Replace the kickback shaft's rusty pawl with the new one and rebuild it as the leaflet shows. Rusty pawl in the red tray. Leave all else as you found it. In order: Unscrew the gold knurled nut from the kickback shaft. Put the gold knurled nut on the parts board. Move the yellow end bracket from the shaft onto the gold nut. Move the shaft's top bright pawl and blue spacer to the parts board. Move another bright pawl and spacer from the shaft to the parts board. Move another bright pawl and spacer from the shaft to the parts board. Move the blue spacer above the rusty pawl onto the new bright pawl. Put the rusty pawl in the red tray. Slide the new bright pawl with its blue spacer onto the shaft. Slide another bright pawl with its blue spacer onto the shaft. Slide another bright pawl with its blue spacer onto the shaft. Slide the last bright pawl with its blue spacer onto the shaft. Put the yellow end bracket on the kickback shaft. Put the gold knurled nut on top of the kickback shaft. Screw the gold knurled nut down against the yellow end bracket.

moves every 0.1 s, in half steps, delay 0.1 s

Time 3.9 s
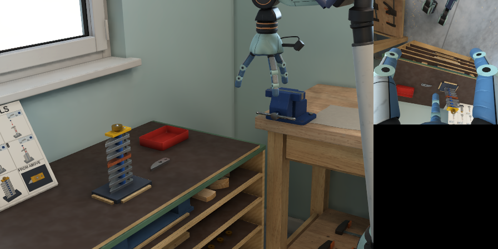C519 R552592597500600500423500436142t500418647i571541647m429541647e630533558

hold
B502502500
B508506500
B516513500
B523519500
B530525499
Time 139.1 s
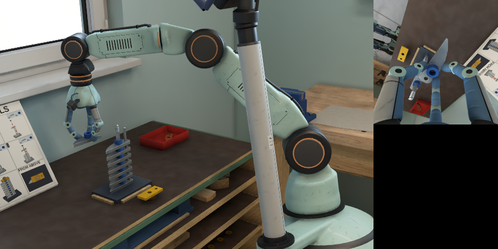C519 R424618589500600500420500560031t500473647i519511645m481511645e512558578

R564482575500496500500
R565494576500496500500
R553500560
R533500537500498497500
R516500518
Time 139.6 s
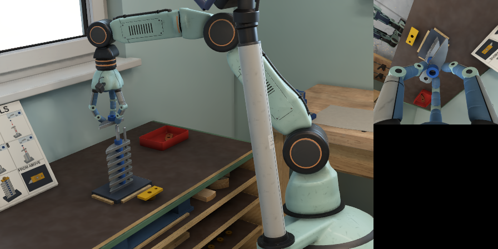C519 R439615606499600500418500557031t500473647i519511645m481511645e524550583

hold
R500498500
Rt500512496i497492498m500493499
R499500501
R499506501499500499500
R497514503
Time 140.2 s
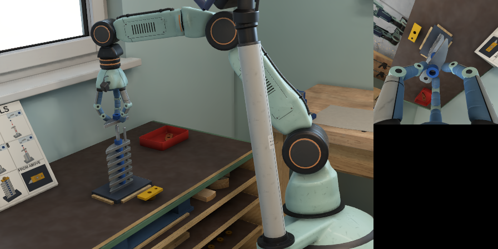C519 R440615608501600500418500557031t500473647i519511646m481511646e524550583

R499520501499500499500
R500522500
R500522500
R500524500
R500522500
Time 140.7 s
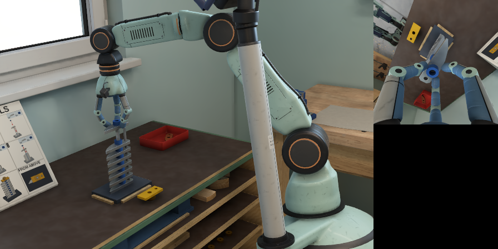C519 R440621608502600499418502557031t500473647i518511646m481511646e522552584

R500522500
R500524500
R500524500
R500522500
R500518500t500510496i498495498m501496499
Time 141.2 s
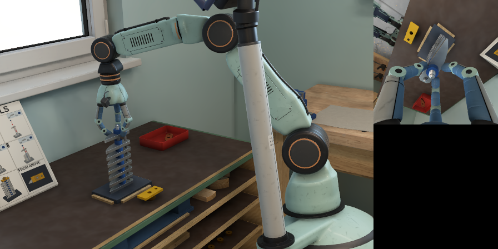C519 R440627608502600499418502557031t500473647i518511646m481511646e522552584

R501512499t500503499i499498500m500498500
Rt500499500i501501500m499501500
Rt500497500i503501500m497501500
Rt500495500i505502500m495502500
Rt500490499i513506500m488506500
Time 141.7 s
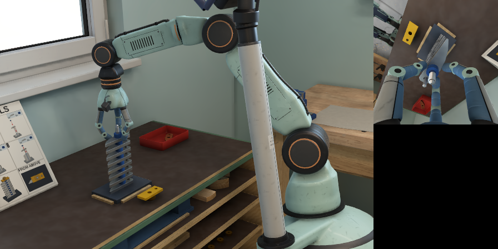C519 R440630608502600499418502557035t500470647i520513646m480512646e522552585

Rt500494499
Ri508504501m493504501
R500498500t500499500i504502501m496503501
R500484500i502501500
R500466500m498501500
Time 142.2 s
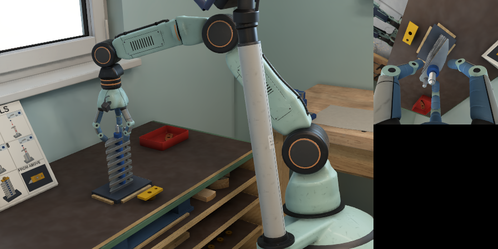C519 R440630608502600499418502557057t500463646i532518647m469518647e522552584

R501446499
R503434497
R513446491
R527468482
R541494471500502500500
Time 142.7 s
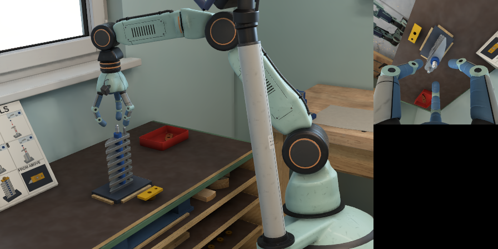C519 R441617607501600499418502557059t500462647i532519646m467519647e524550583

R550516463
R544542466500502500500
R537566472500502500500
R533582476500502500500
R534592475500504500500
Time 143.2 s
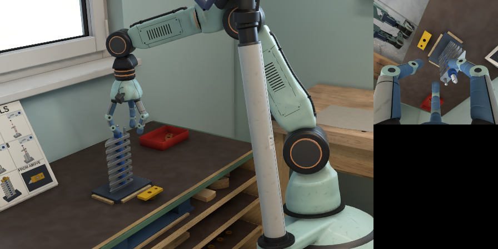C519 R453626598501600500419501558059t500462647i533519646m467519647e536543580

R534594475
R533594476501502501500
R531594478501502501500
R527586482499502501500
R516568488499502501500
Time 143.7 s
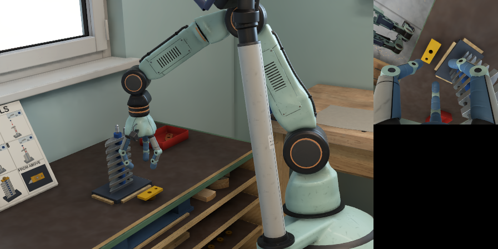C519 R462652592500600500420500560059t500462647i533519646m467519647e535543580

R506546495
R501524499
hold
hold
hold
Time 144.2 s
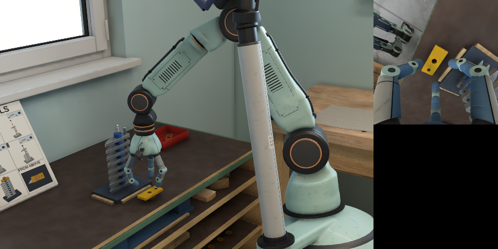C519 R464660591500600500420500561059t500462647i533519646m467519647e532545580

R499512499
R499524499
R500532500
R499534501
R500530500
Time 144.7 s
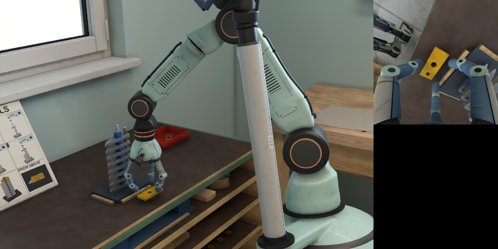C519 R463666591500600500421500561059t500462647i533519646m467519647e529547581

R500520500
hold
R500502500
Rt500505500i496498500m504498500
hold
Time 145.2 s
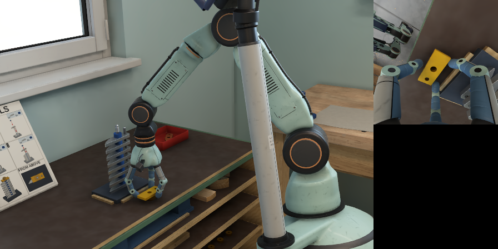C519 R463669591500600500420500561058t500463647i532518646m468518647e527548581

Rt500505500m504498500
Rt500505500i496498500m504498500
Rt500505500i496498500m504498500
Rt500501500i496498500m504497500
Rt500499500i501500500m504497500
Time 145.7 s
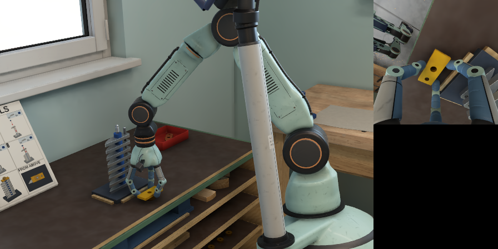C519 R463669590500600500420500561047t500468647i526516647m473516647e527548581

Rm505497500
Rt500503499i499498499m501499499
Rt500507498i493495498m504497498
Rt500510497i491494497m506495497
Ri492495498
Ri495495499m506494498
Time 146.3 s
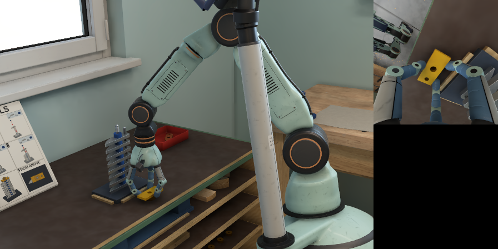C519 R463669590500600500420500561042t500469646i523515646m477515646e527548581

Rt500507498i497495499m504494498
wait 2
R500498500i498494498m503494498
R500496500
R500492500
R500488500
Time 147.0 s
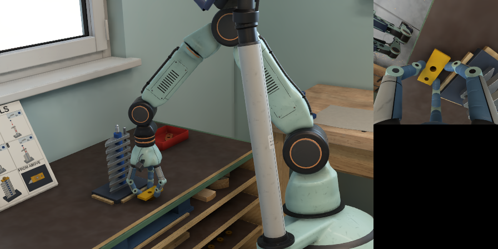C519 R463669591500600500420500561041t500469647i523514645m477514646e528547581

R500482500i499495499m502493499
R500476500
R499464501i495496498m505496498
R494452502
R487434509
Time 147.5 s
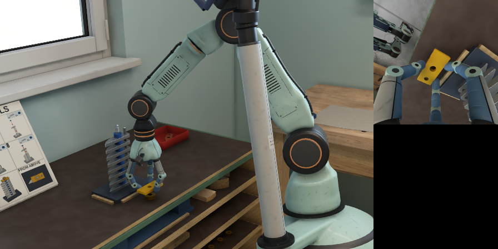C519 R463662591500600500420500561041t500468647i523514645m478514646e532545580

R479418516
R473408521
R472406522
R472406522
R472404522t500508498i498495499m503495499
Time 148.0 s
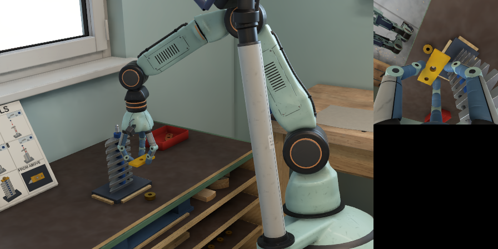C519 R457639596500600500420500561039t500469647i521515645m479515645e536543580

R466406525
R461416529
R453436537
R448460541m502494498
R454482536
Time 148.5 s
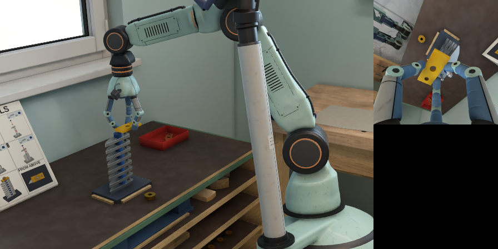C519 R446617604500600500421500561039t500469647i522514645m479515646e529547582

R467494524
R484498512
R496500504i496496498m504496498
hold
hold
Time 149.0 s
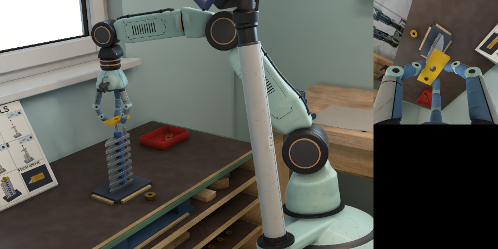C519 R440616608500600500421500561039t500469647i521514645m479514645e524550584

R499506501497500500500
R499514501496498501500
R499520501496498501500
R500522500
R500524500
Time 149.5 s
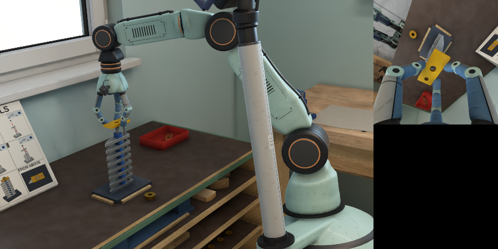C519 R440620609499600497420501560039t500469647i521514645m479514645e523551584

R500522500
R500522500
R500520500t500506498i498497499m502496499
R501512499t500502500i499499500m501499500
Rt500499500i501500500m499501500
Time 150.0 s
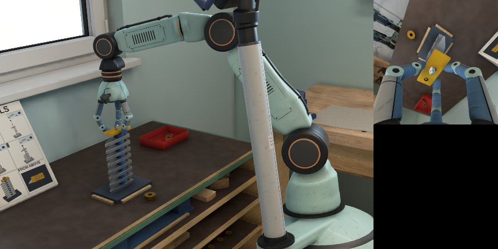C519 R440625608499600497420501560039t500469647i521515645m480515645e523551585

Rt500496500i503501500m497501500
Rt500495500i505502500m495502500
Rt500495500i509503501m492503501
Rt500499499m493502501
R500496500t500503499i503499501m497499501
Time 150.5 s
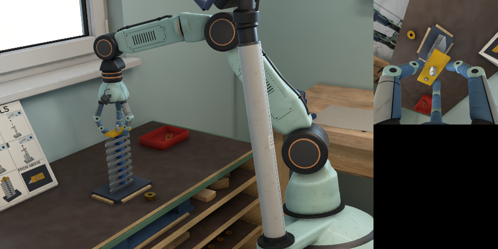C519 R440625608499600497420501560053t500463647i528518646m473517646e523551585

R500482500t500506499i496496500m504496500
R501464499t500504500i498498500m502498500
R506454495t500501500m502499500
R516456488t500505499i495497499m506497499
R533474474t500501500i499499500m501499500
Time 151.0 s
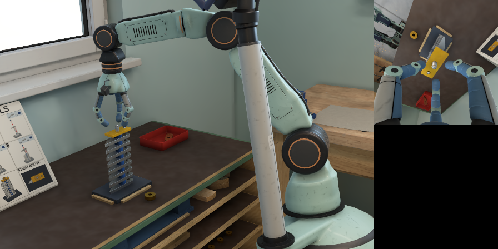C519 R441618608499600497420501560046t500468646i527515646m474515646e525550584

R548496460500502500500t500504499i494497499m505497499
R552528459501502499500t500499501i503501501m496502501
R545554463i503502501
R539578468501500499500
R537594470
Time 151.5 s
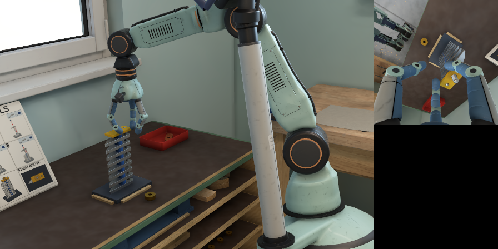C519 R454626597500600499420501561045t500469647i526515646m474515646e537542580

R537600470
R536600471500502500500
R534598472501502499500
R533596474
R521574484
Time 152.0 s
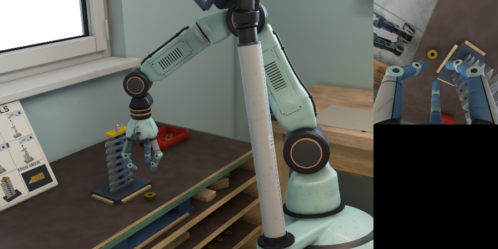C519 R463653589500600500421500561046t500469647i527516646m473515647e536543579

R507552493
R501526499
hold
hold
hold
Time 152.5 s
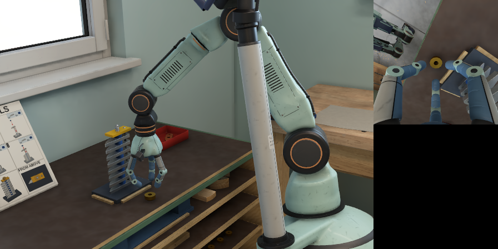C519 R465660588500600500421500561046t500469647i527516646m473515647e533544580

R500516500
R500532500
R501542501
R500542503501500501500t500505500i496498500m504498500
R499536501
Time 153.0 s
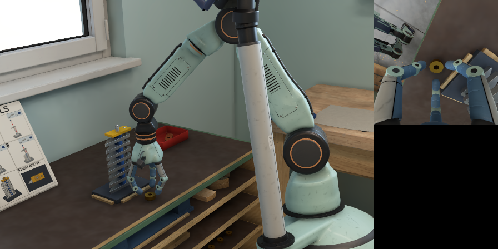C519 R465668589500600500421500561044t500470647i526515646m474515647e528547581

R500522500t500505500i496497500m504497500
R501510499t500505500i496497500m504497500
Rt500505500i496497500m504497500
Rt500505500i496498500m505498500
R500500500t500505500i499500500m502499500
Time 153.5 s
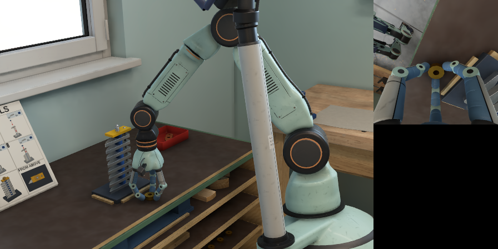C519 R465671589500600500421500561030t500478647i521512647m479512647e527548581

Rt500503498i496498498m504498498
Rt500508496i489494495m511494495
Rt500513494i483490491m517490491
Rt500514494i482489491m518489490
Rt500513494
Rm517490491
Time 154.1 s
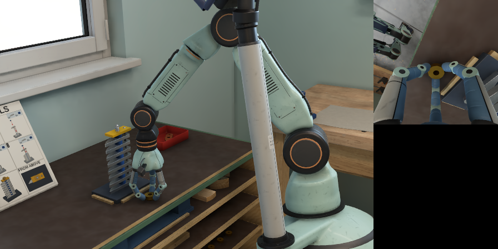C519 R465671589500600500421500561027t500480646i519511646m481511646e527548581

R500496500
R500482500
R499464501500494500500
R497440503500470500500
R494420502500444500500
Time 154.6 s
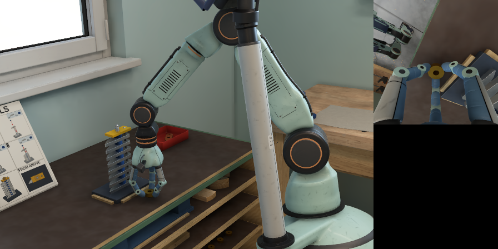C519 R465666589500600500418500558027t500480646i519511646m481511646e531545580

R491420505500422500500
R491430508499410499500
R491434508499404499500
R490434506500406500500
R490432506500404500500
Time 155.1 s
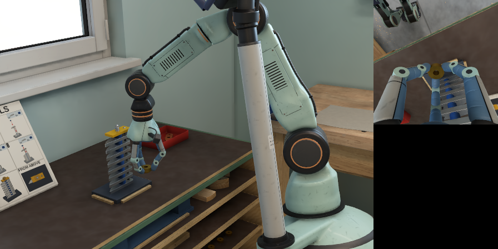C519 R462646591500600500401500484027t500480646i519511646m481511646e539541578

R490434506500404500500
R491434508500404500500
R491434508500404500500
R487436509500404500500
R484440512500404500500
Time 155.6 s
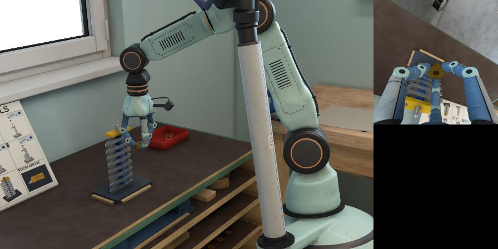C519 R460628593500600500450500413027t500480646i519511646m481511646e542540578

R479448516500404500500
R473458518500404500500
R467470524500404500500
R461478529500406500500
R453486534500404500500
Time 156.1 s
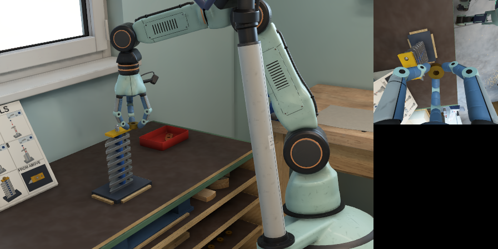C519 R454617597500600500529500404027t500480646i519511646m481511646e538542579

R450494537500406500500
R457498533501420501500
R467500526501438501500
R481500514501466501500
hold
